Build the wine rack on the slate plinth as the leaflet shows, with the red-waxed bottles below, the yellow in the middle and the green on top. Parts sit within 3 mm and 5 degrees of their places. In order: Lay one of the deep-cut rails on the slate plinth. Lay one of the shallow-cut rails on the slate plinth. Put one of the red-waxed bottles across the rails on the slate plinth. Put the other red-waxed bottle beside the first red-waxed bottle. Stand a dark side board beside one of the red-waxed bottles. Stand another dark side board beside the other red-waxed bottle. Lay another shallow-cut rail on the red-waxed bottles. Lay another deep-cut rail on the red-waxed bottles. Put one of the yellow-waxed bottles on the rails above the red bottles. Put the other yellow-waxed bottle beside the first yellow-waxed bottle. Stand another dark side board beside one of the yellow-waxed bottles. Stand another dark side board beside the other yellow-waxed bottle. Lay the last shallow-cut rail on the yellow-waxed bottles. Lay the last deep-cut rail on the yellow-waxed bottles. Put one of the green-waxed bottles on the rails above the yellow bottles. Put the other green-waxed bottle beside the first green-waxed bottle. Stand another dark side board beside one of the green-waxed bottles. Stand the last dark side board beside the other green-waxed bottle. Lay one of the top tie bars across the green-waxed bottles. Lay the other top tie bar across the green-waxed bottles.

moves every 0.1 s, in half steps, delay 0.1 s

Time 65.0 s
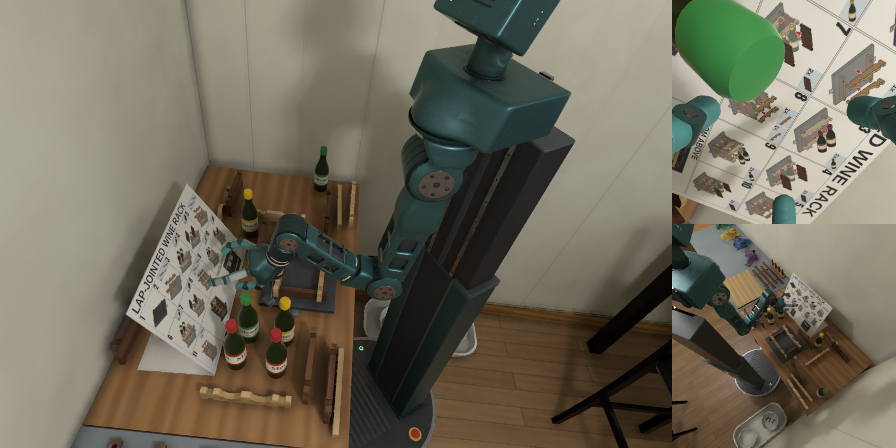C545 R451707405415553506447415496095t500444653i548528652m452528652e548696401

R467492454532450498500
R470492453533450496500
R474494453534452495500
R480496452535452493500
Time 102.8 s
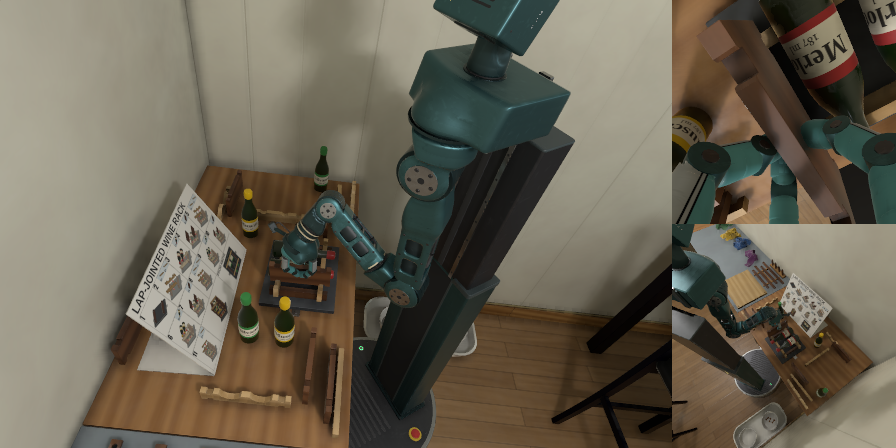C545 R498721421500600505590498544005t500495652i518511652m495503651e563696397

R499506502495500502500
R499504502496500500500
R499502502495500502500
R499502502495500502500
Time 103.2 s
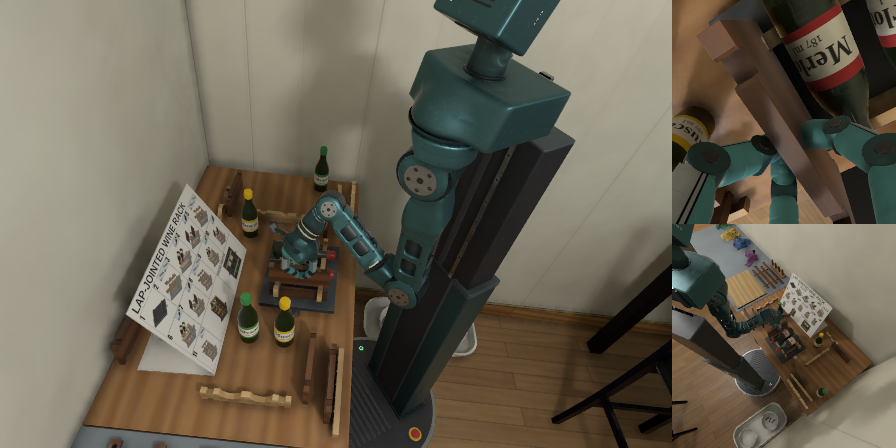C545 R498722422499600501590500544005t500495652i518511652m495503651e563696397

R500504500495500502500
R500502500495498502500
R501504503
R499506502496500500500
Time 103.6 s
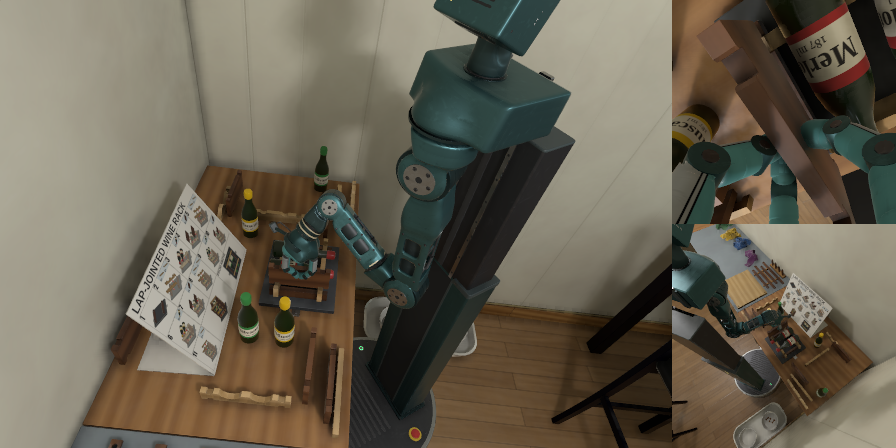C545 R498723422498600498589503545005t500495652i518511652m495503651e563696397

R500508500
R500508500
R500510500
R500512500
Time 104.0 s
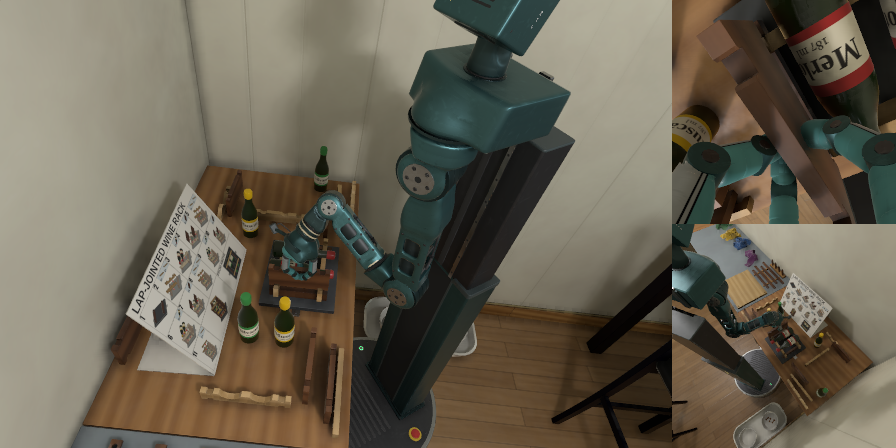C545 R498725422498600496590503544005t500495652i518511652m495503651e563696396

R500512500
R500510500
R500510500
R500510500
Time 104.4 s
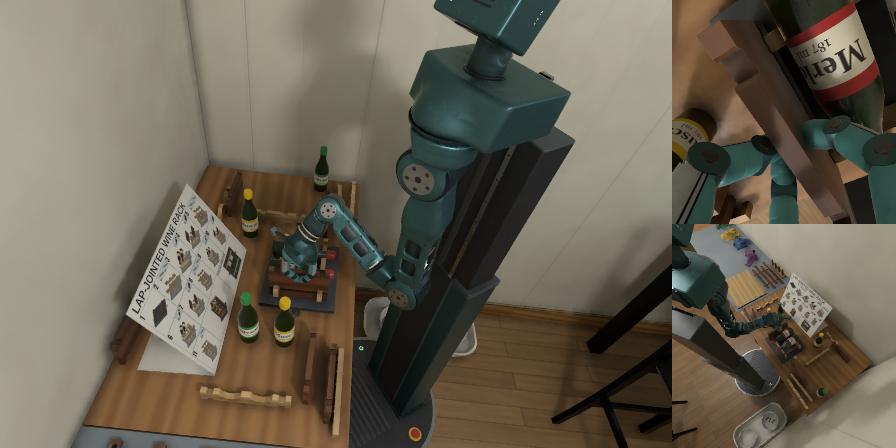C545 R498727422498600496590503544005t500495652i518511652m495503651e564695396

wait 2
R500506500t500531475i461477467m534480464
Rt500519485i470483478m524486477
Rt500494497i491495494m499500495
Rt500478500i507504500m480511501
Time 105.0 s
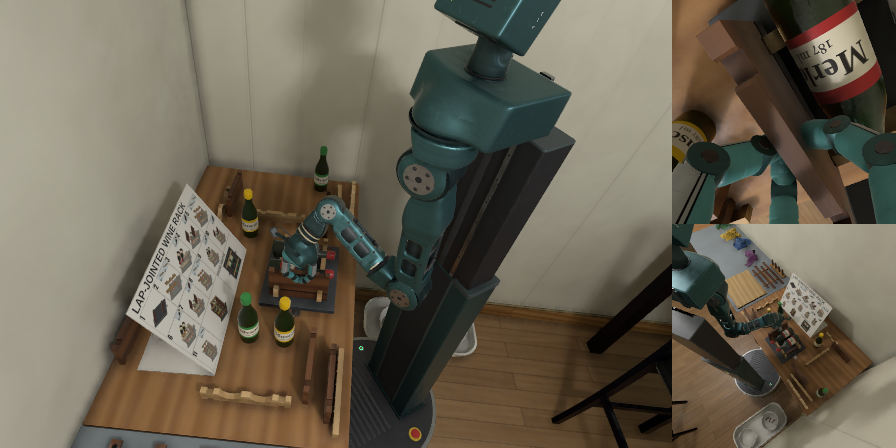C545 R498728422498600497590504544007t500493651i519511652m494503650e564695396

Rt500478502i510506501m478513503
R500500500t500474503i511506502m476514504
R500484500t500489501i507504501m488507501
R500468500t500496500i502501500m496502500
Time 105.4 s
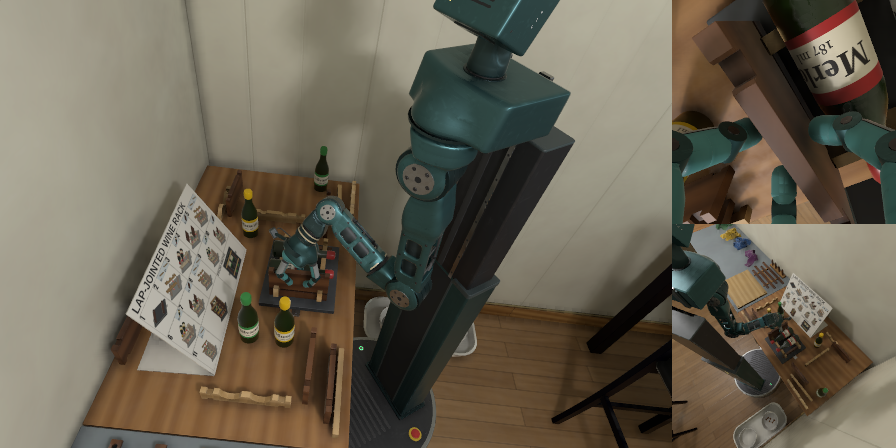C545 R498728422498600496590503544047t500469653i528516652m473516653e564696396

R501450507m501499500
R499440520498504499500
R501450556499512497500
R503470593499520493500
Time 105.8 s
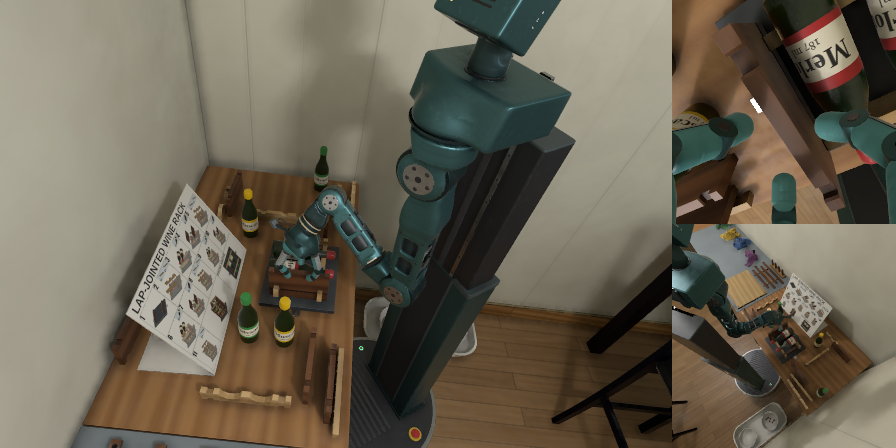C545 R498717427498600496591503541048t500468652i528516652m472516652e557696401

R507492615499526493500
R510504623501526494500
R516508624503524495500
R521508623503522495500
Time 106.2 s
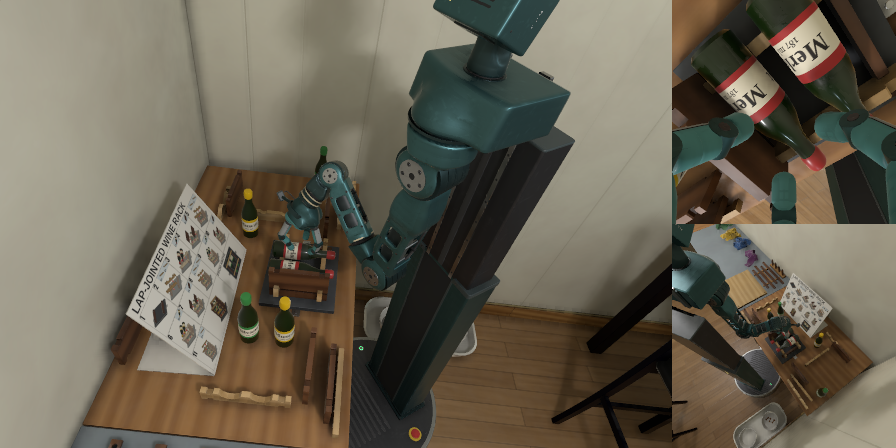C545 R499716449501600496597500526048t500468652i528516652m472516653e548695414

R527508621503520495500
R529508620502518496500
R532508619504518497500
R536510619505516498500
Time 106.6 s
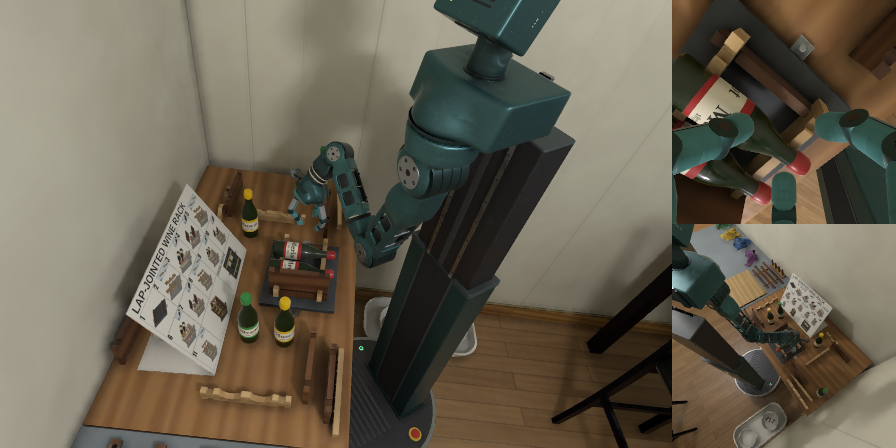C545 R505718474504600495599497512048t500468652i528516652m472516653e545691428

R540512616507516499500
R542514613506514501500
R540522603505512503500
R537528590504510504500
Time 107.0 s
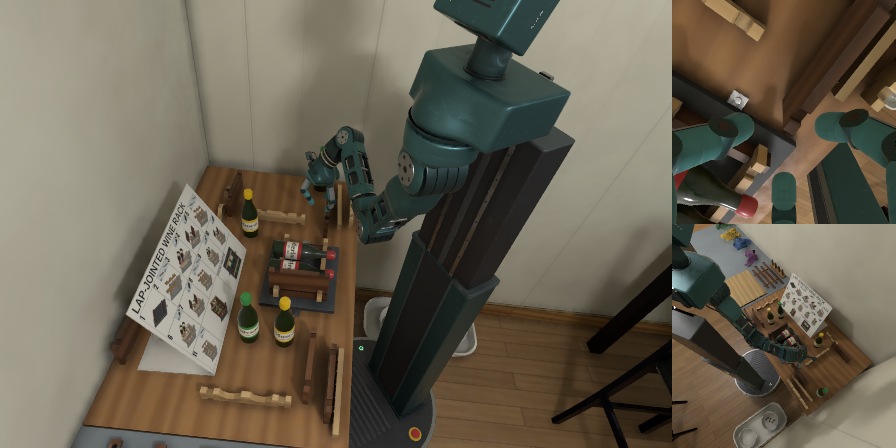C545 R514720499503600498600497501048t500468652i528516652m472516653e546685442

R529534564504508504500
R519534538504504504500
R507522517
R502508505
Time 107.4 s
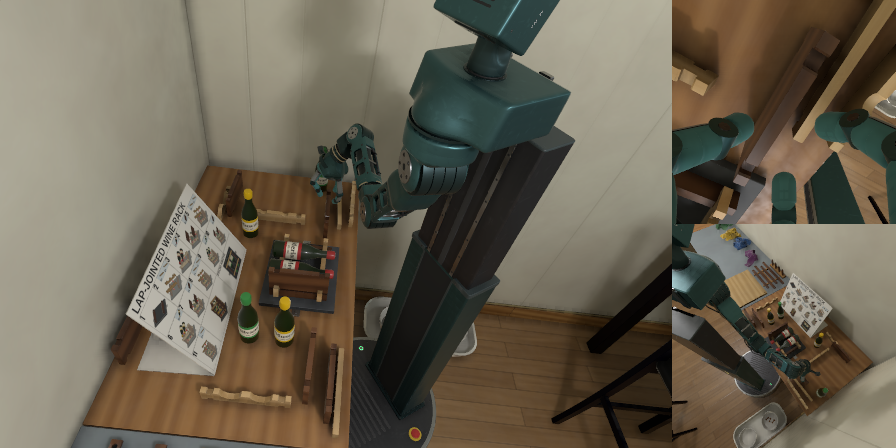C545 R519727511500600499600500496048t500468652i528516652m472516653e548682447

hold
hold
R500518487t500505500i496498500m504497500
R498538477
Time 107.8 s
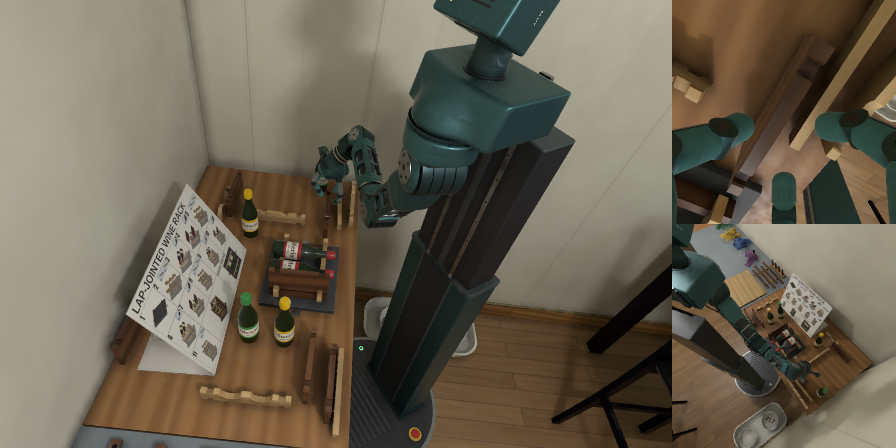C545 R519729510500600500600500496047t500469652i528516652m473516653e548683446

R498554481i496498500m504497500
R500556491t500505500i496498500m505497500
R501548498t500505500i496498500
R500534500i496498500m504497500
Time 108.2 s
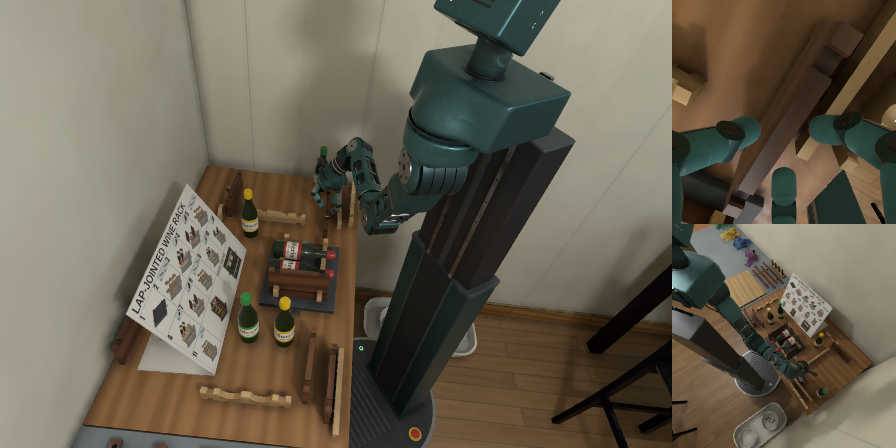C545 R519740508500600500600500496034t500475652i523513652m478512653e549685442

R500516500t500505500i496498500m505497500
Rt500505500i496498500
R500500500i496498500m505497500
Rt500505500i496498500m505497500
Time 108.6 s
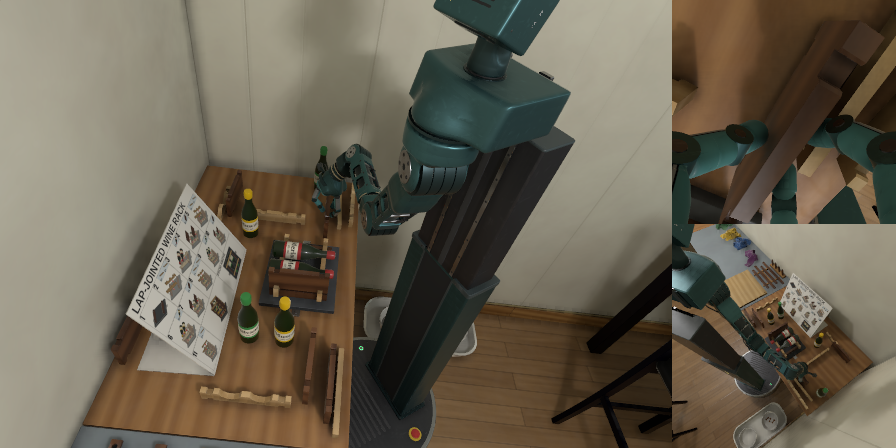C545 R519742508500600500600500496025t500480652i519511652m483510653e549685442

R500500500t500499500i496498500m505497500
Rt500499500i496498500m506497499
Ri496497500m506496499
Ri496497500m502499499
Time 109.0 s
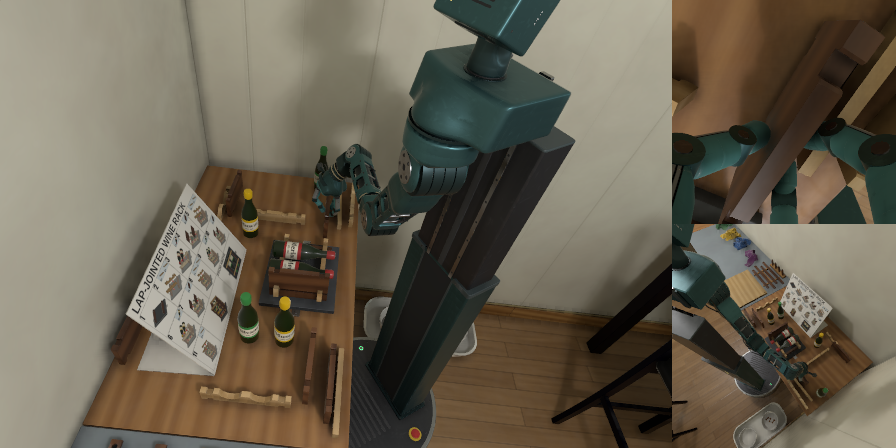C545 R519742508500600500600500496019t500479653i515509653m487507653e549685442

Ri495497500
Ri495497500
Ri495497500
Ri494497499
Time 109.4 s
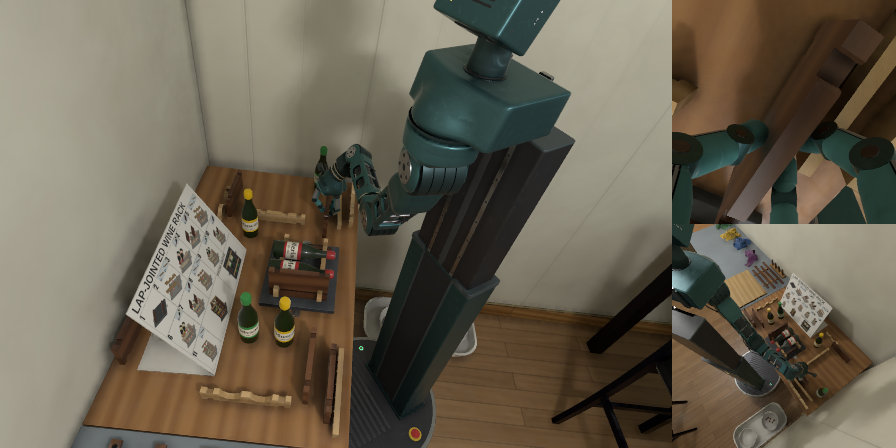C545 R519742508500600500600500496016t500479653i512507653m487507653e549685442

Ri493496499
Rt500503499i496498498m501499499
Rt500516493i482490488m517490490
Rt500528484i469482473m530483476
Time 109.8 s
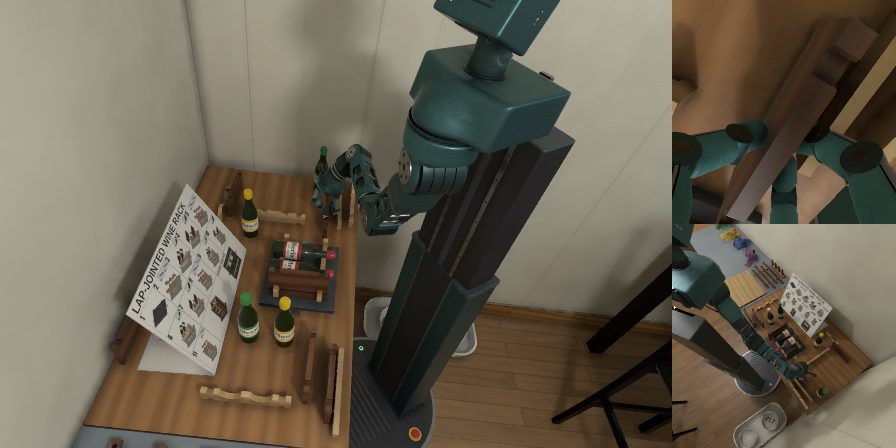C545 R519742508500600500600500496014t500478653i509505654m488507652e549685442

R500498500t500536476i462478461m535480466
R500484500i466480465m530482472
R500466500m531482469
R498448499504494497500t500535478i467480466m531482470
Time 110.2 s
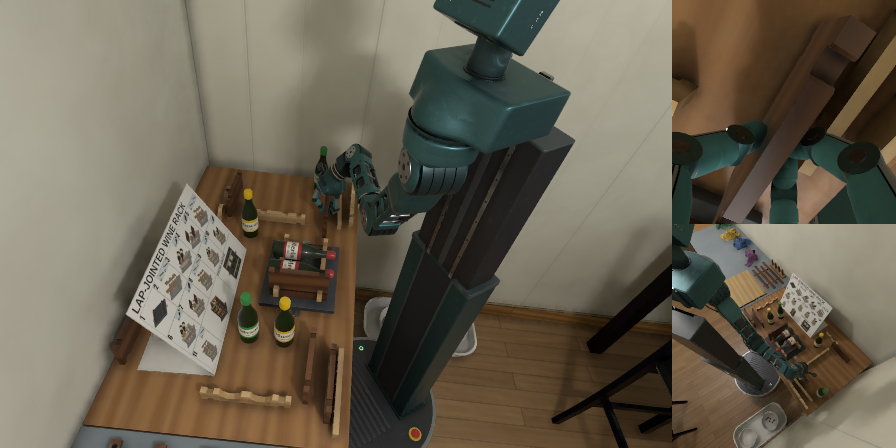C545 R519740508500600500600500496006t500479653i505503651m494503649e549685442

R495438497505486494500i467480466
R490446493513472488500
R487464489519458485500i465480464
R487480487524452483500
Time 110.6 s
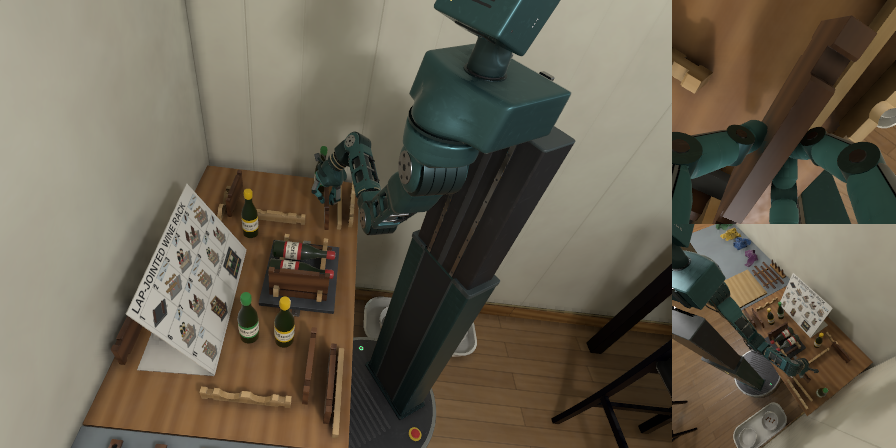C545 R518729507506600508599494510006t500479653i505503651m494503649e546685441

R488488485526450484500
R489492486526450484500
R490496484524450483500
R491496487523450485500
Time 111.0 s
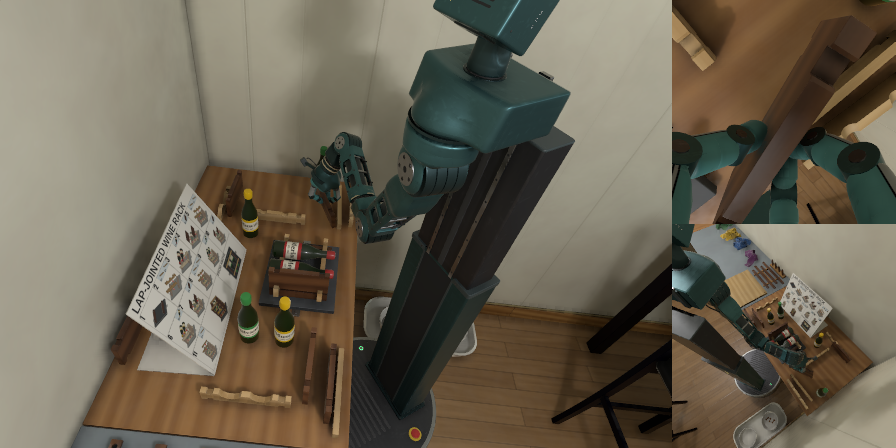C545 R515726505511595529588477542006t500479653i505503651m494503649e545688435

R491498487525448486500
R490500484525448486500
R491500482523450485500
R492500485522448487500
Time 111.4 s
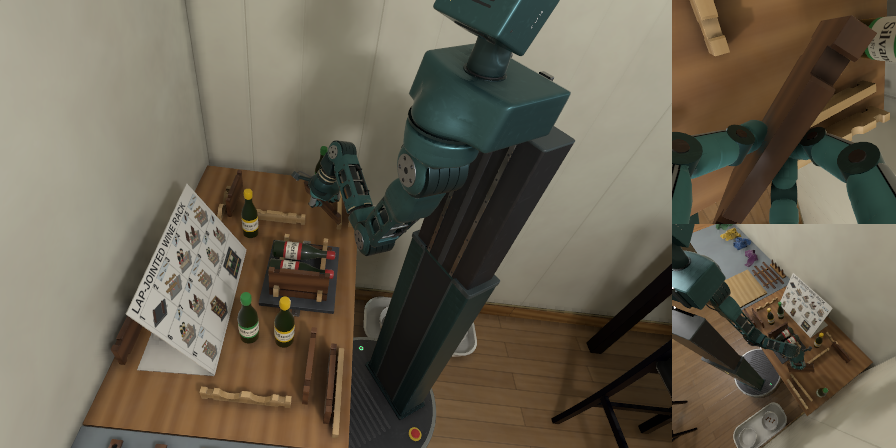C545 R513726502506587549564459565006t500479653i505503651m494503649e545691427

R494500486522448487500
R492500485523448485500
R492498485521448484500
R494498486521448484500
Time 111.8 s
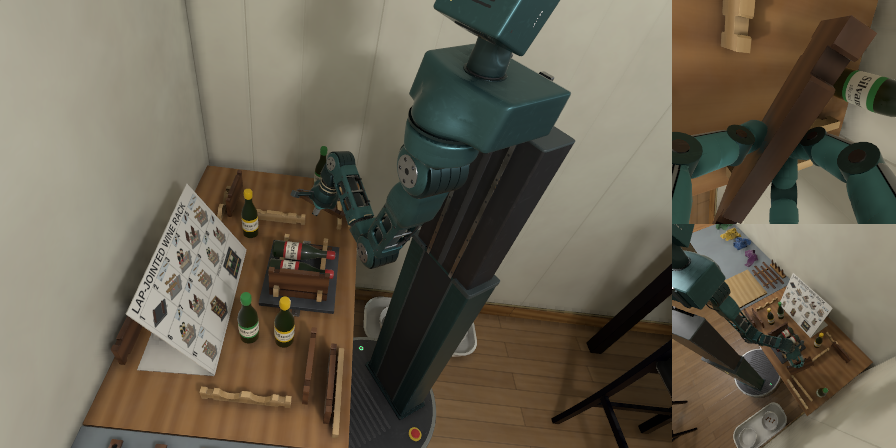C545 R511726499491576564527440575006t500479653i505503651m494503649e548694420

R495496484520448483500
R495496484518448482500
R494494486518446482500
R494494486516446481500
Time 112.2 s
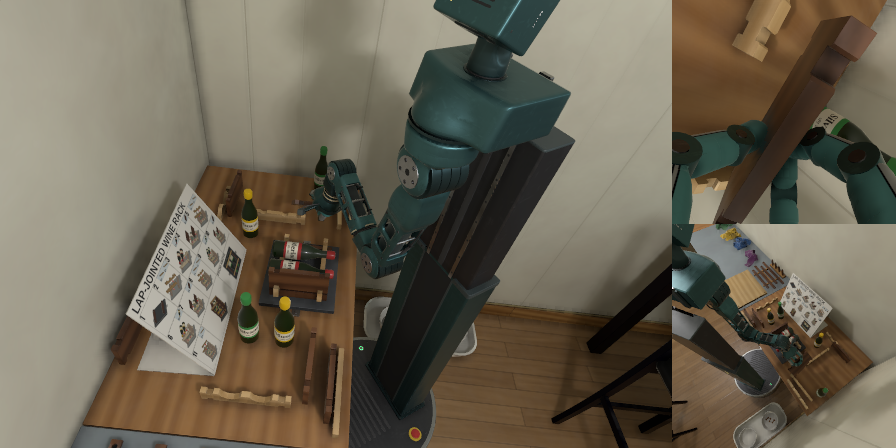C545 R510725497477570567495430571006t500479653i505503651m494503649e550695414

R495494484517448479500
R495494484515448479500
R495490484513446478500
R494490486513446478500
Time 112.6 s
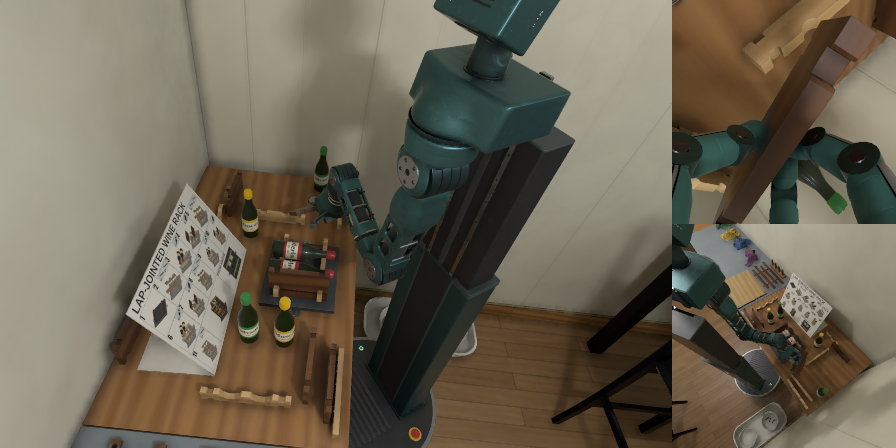C545 R508723493461567563460426554006t500479653i505503651m494503649e551695411

R494490486511448479500
R493490483512448477500
R493488483512448477500
R493488483510448476500
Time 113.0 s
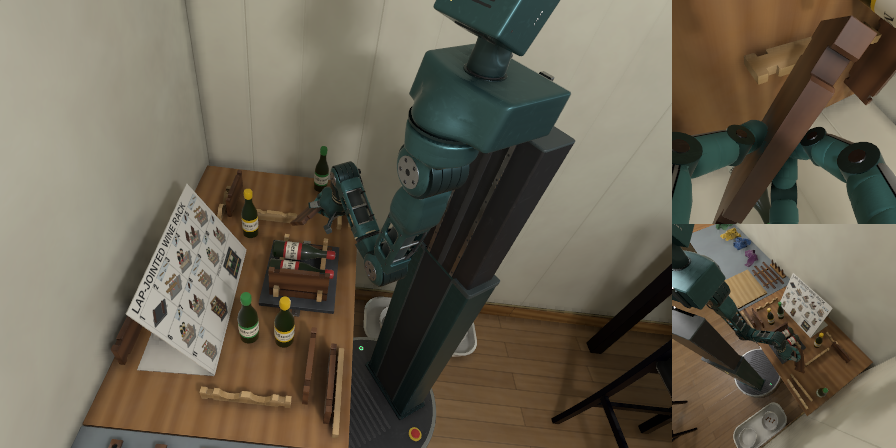C545 R506721489449570550429433522006t500479653i505503651m494503649e552695411

R494486486508448475500
R495486484509448473500
R493486483509448473500
R491486482509448473500
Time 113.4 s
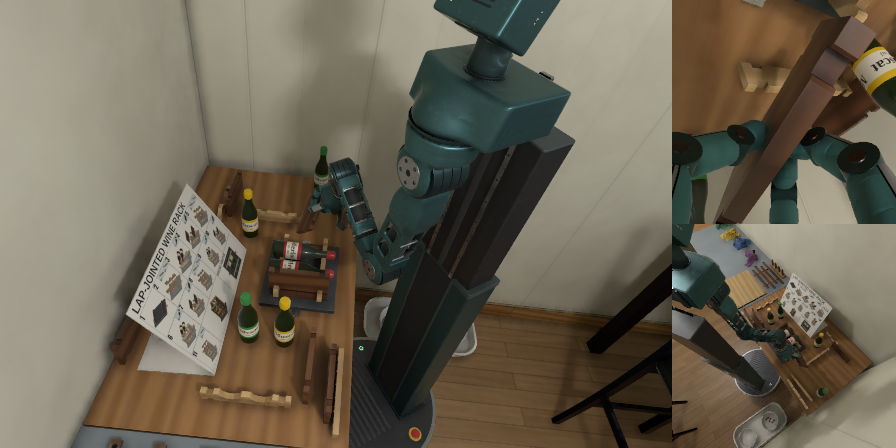C545 R505719486447576537417445493006t500479653i505503651m494503649e550695412

R494486481507448472500
R495486479507448472500
R493488479506448474500
R491490478506448474500
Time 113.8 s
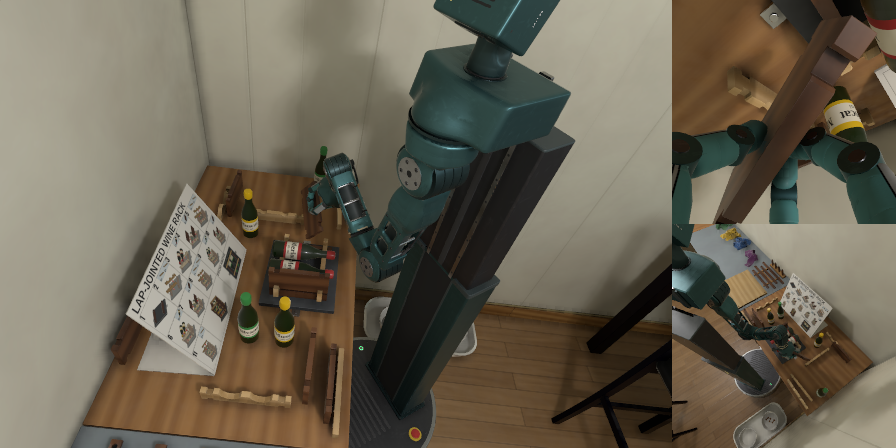C545 R504716481452585521417463458006t500479653i505503651m494503649e548695414

R492490476505450471500
R491492473505450471500
R491494473505448471500
R493498474505448471500
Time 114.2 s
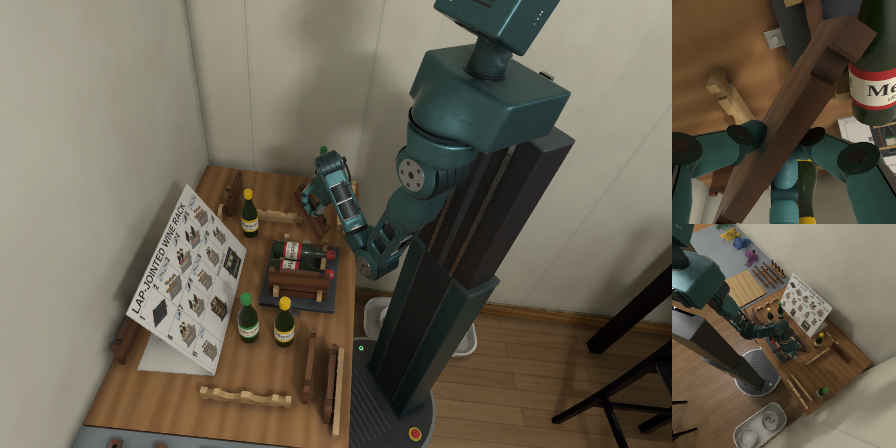C545 R502715476465593509432481429006t500479653i505503651m494503649e545694415

R494500472505450471500
R495504470505450471500
R494508472505450471500
R494516472505452473500
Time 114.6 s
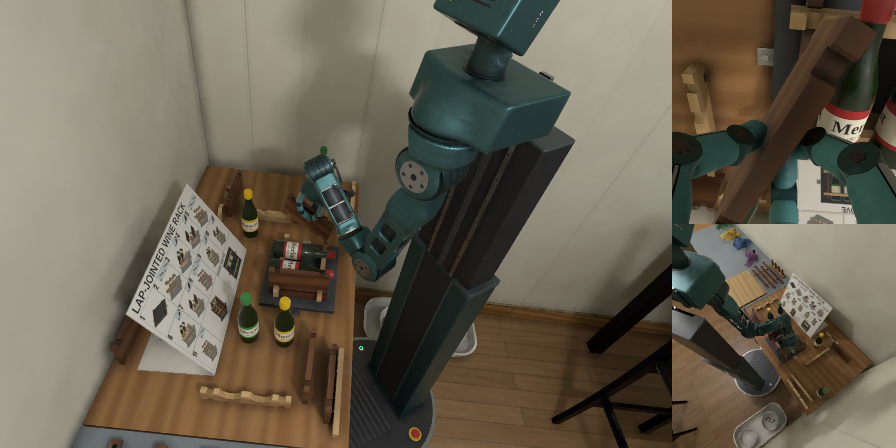C545 R501716469485599503465498406006t500479653i505503651m494503649e544694413

R495520475505458476500
R496526480503466481500
R497528487502476487500
R499518493501486494500
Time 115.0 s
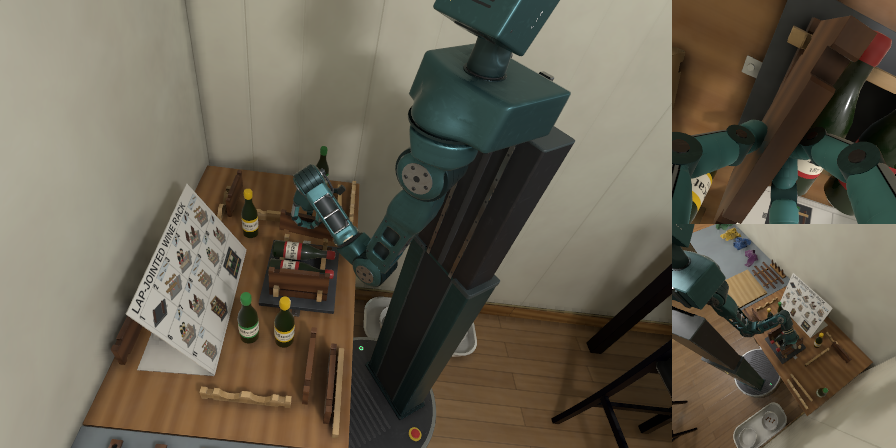C545 R501721465499600504490503401006t500479653i505503651m494503649e546695410

hold
hold
R500500500
hold
R498504499
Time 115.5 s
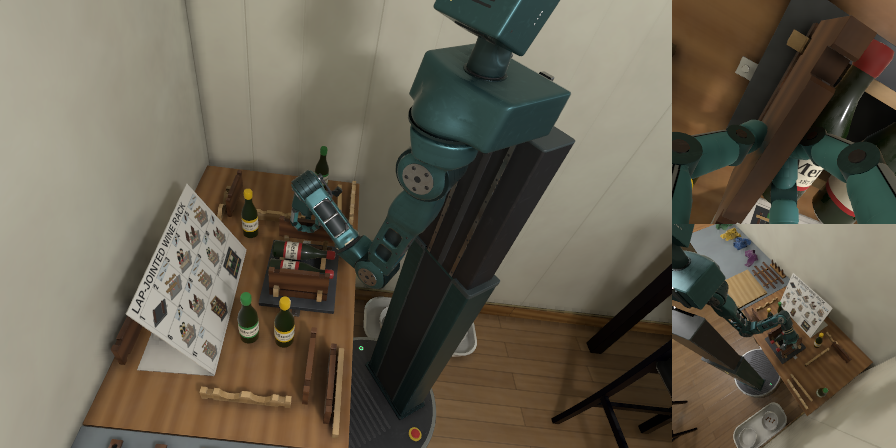C545 R501722465500600504492504400006t500479653i505503651m494503649e546695409

R498508499498500499500
R498512499
R498510499498498499500
R501510498
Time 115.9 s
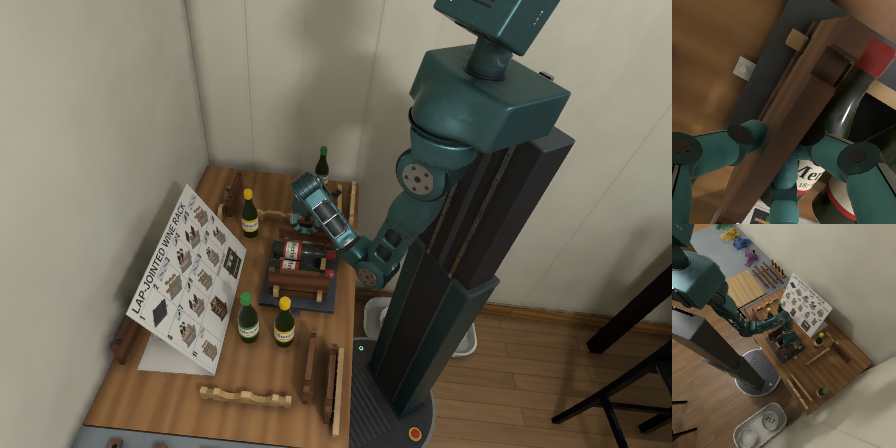C545 R501724465501600503493503400006t500479653i505503651m494503649e546695409

R500510500
R500512500
R500512500
R500512500
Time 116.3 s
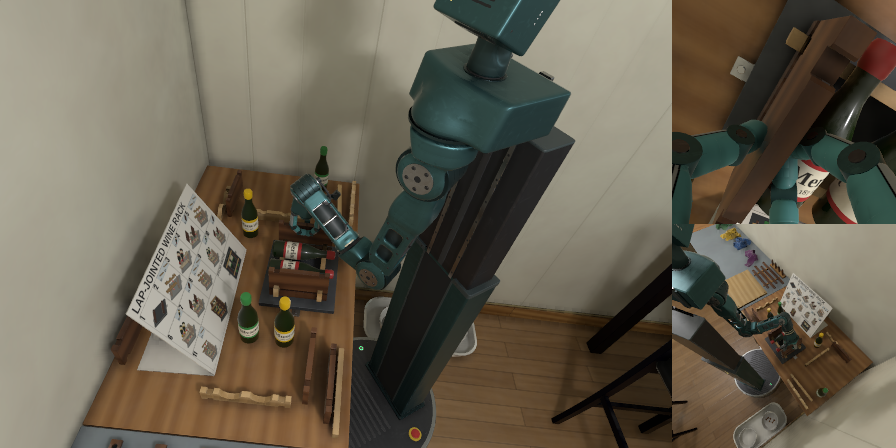C545 R501727465501600502493502400006t500479653i505503651m494503649e547695408

R500510500
R501510498
R501510498
R500508500
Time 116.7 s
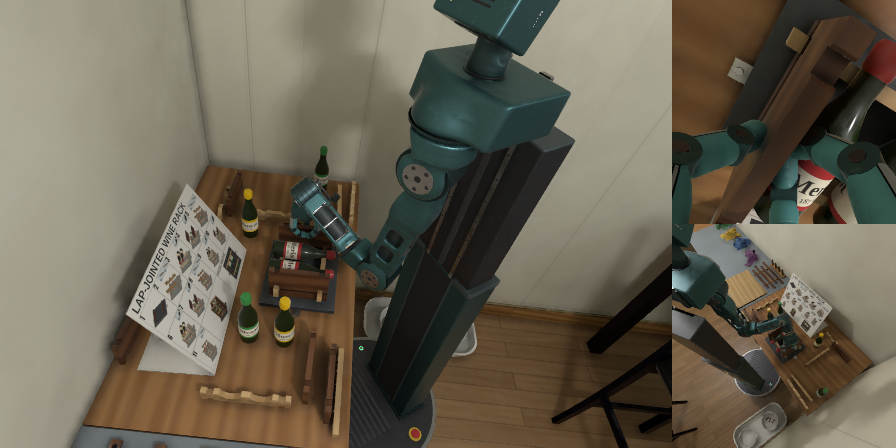C545 R501729464501600502493502400006t500479653i505503651m494503649e548695408

hold
hold
R500504500t500521490i478487483m519489486
Rt500502499i498499499m502499499
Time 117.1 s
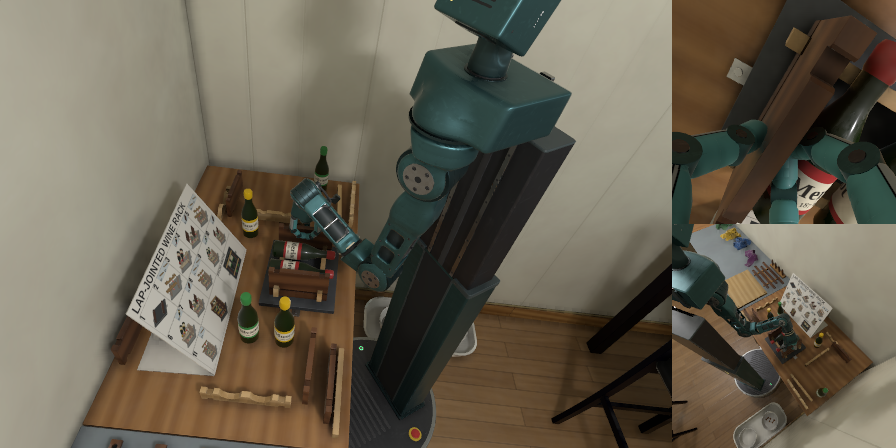C545 R501729465501600503493503400006t500479653i505503651m494503649e548695408

Rt500499500i501500500m499500500
Rt500499500i501501500m499501500
Rt500499500i501501500m498501500
R500500500t500498499i502501499
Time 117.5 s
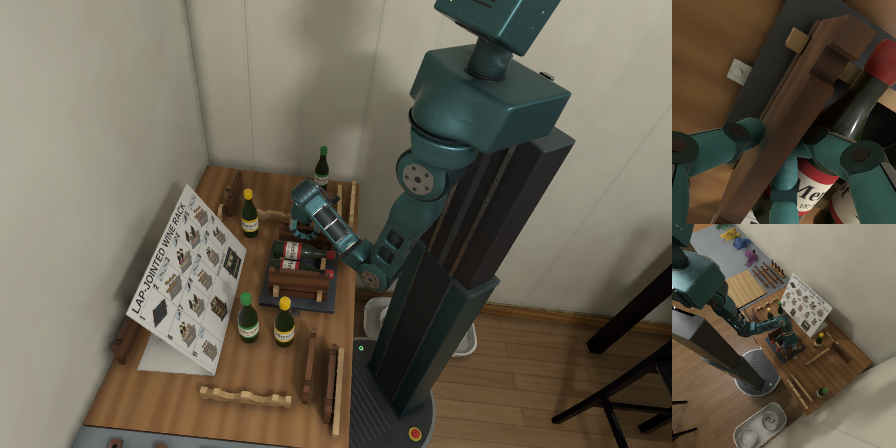C545 R501730464501600503493503400011t500476653i507504652m492504649e548695408

R500486500t500493499i511506499m489506501
R500468500t500486499i522513499m480512502
R497446505t500489500i520512501m482510503
R492436516t500495500i513507501
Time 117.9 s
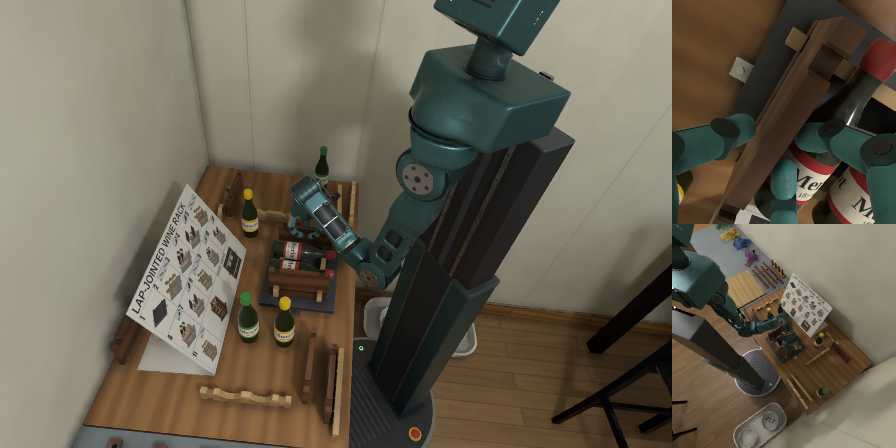C545 R500724465501600502493503400043t500464652i524514651m477513651e546695409

R470454550t500502500
R450482582498502499500t500505500
R438512601i500500501
R437536603497500501500
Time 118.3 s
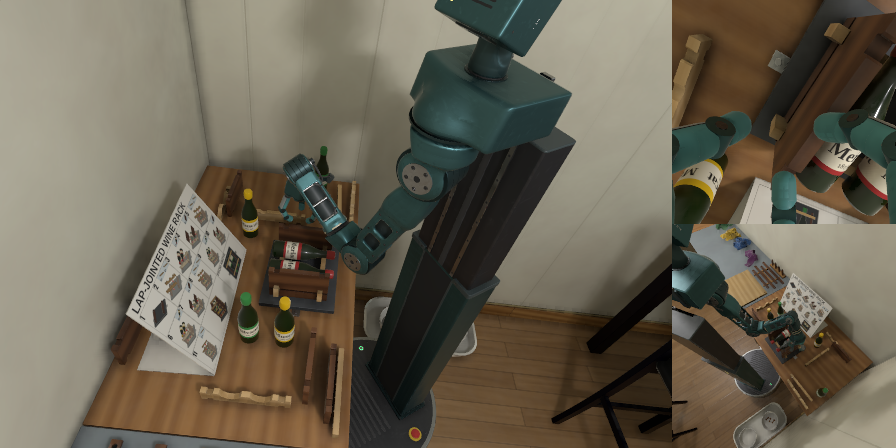C545 R490720482501600501493501400047t500468652i528516652m473516652e534690421

R443550595
R449554584
R457556568501500503500
R465556556
